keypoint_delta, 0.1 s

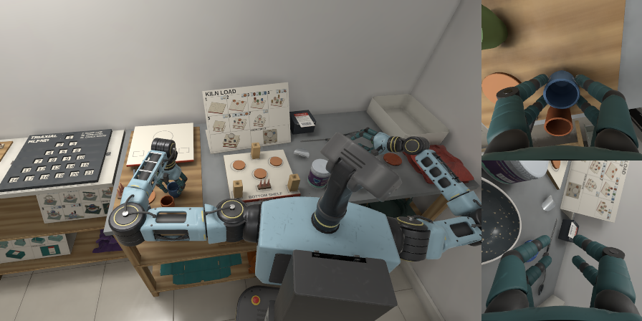R 506 733 834, -58 50 64, -33 -87 37, 32, tips 18 -24 131, 19 24 131, -19 25 131, -19 -24 131. L -259 861 680, 0 100 0, 99 0 -10, 38, tips 19 27 131, 19 -28 131, -19 -27 131, -19 28 131. Base. Camera 918, 1 72 70, 100 -2 0

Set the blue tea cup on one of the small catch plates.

R500500500499496502502504499i500500500m500501500r500500500 L500500500482500502518500498t500497500i500505500m500505500r500496500 B500500500
